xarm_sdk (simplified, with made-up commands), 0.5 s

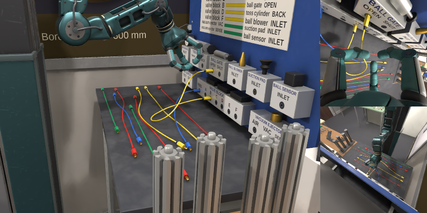R 411 11 173, 49 -37 -79, -18 -93 32, 22, tips 0 -19 137, 16 9 136, -17 10 136. Base. Camera 55 -895 375, 25 91 -34, 97 -26 1
arm.set_servo_cartesian([411.3, 11.1, 173.0, 157.9, -31.5, 0.8])
arm.set_gripper_position(125)
arm.move_thumb(0.0, -19.0, 136.5)
arm.move_index(16.4, 9.5, 136.1)
arm.move_middle(-16.9, 9.7, 136.3)
base.move(0.0, 0.0, 0.0)

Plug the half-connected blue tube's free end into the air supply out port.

arm.set_servo_cartesian([394.0, -82.5, 158.6, 157.1, -25.7, -20.6])
arm.set_gripper_position(127)
arm.move_thumb(0.0, -19.4, 135.9)
arm.move_index(16.5, 9.6, 136.0)
arm.move_middle(-16.7, 9.9, 136.4)
base.move(0.1, 0.0, 0.0)
